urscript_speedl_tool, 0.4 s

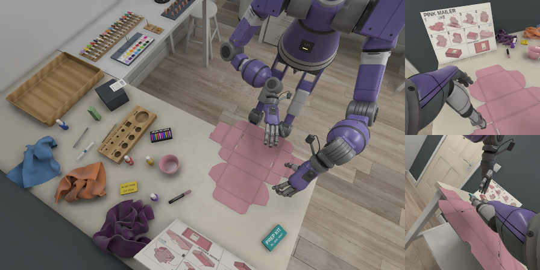R 291 903 495, -13 92 -38, -7 -39 -92, 29, tips 59 102 75, 26 142 98, 4 150 105, -17 143 100. L 287 810 260, -30 90 31, 51 -12 85, 89, tips 14 6 125, 21 -98 126, 4 -99 125, -12 -100 122. Base. Camera 1700, -2 88 48, 100 2 0

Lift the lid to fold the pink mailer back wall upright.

speedl(in_tool([-0.017, 0.012, 0.082, -0.34, -0.14, -0.02]), a=5) # right
rq_move(176) # right
set_thumb([-0.007, 0.006, -0.003]) # right
set_index([0.000, 0.000, 0.000]) # right
set_middle([0.000, 0.000, 0.000]) # right
set_ring([0.000, 0.000, 0.000]) # right
speedl(in_tool([0.012, -0.038, 0.001, 0.02, 0.24, 0.00]), a=5) # left
rq_move(14) # left
set_thumb([0.002, 0.003, 0.000]) # left
set_index([0.000, 0.000, 0.000]) # left
set_middle([0.000, 0.000, 0.000]) # left
set_ring([0.000, -0.003, 0.000]) # left
set_base([0.000, 0.000, 0.000])
